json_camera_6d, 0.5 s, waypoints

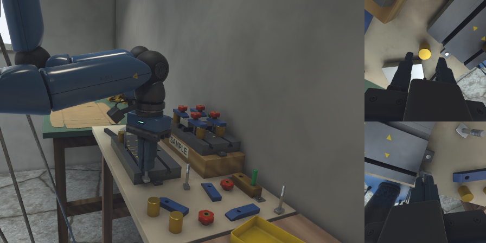R -85 100 625, -8 96 27, 83 22 -52, 6. L -160 -1 940, -9 96 26, -55 17 -82, 42. Base. Camera 1046, 8 -96 -27
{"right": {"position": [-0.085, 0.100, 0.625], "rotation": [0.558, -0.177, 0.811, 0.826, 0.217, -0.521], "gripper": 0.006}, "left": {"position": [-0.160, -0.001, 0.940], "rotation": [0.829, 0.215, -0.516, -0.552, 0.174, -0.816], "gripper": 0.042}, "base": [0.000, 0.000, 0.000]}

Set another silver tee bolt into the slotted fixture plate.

{"right": {"position": [-0.085, 0.100, 0.625], "rotation": [0.559, -0.177, 0.810, 0.825, 0.218, -0.522], "gripper": 0.000}, "left": {"position": [-0.160, 0.009, 0.944], "rotation": [0.827, 0.217, -0.518, -0.555, 0.179, -0.812], "gripper": 0.042}, "base": [0.000, 0.000, 0.000]}
